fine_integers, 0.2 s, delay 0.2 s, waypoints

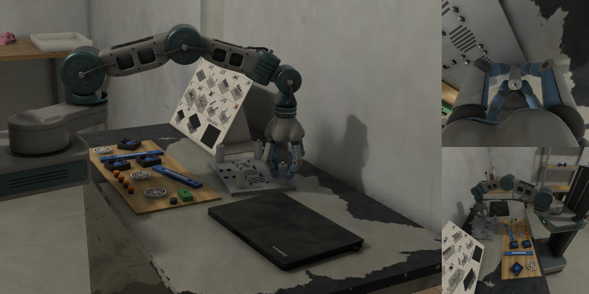R 678 -183 54, 0 0 -100, 1 -100 0, 34, tips 0 -26 157, 27 0 158, 0 27 158, -27 0 158. Base. Camera -310 -1392 641, 51 80 -32, 84 -54 1
67823,-18297,5413,31373,229,-74,3416,0,-2648,15700,2676,0,15776,0,2668,15757,-2687,0,15772,0,0,0

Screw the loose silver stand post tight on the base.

67794,-18305,5552,28413,13331,-142,3429,0,-2572,15697,2677,0,15799,0,2655,15756,-2557,0,15682,21,1,6
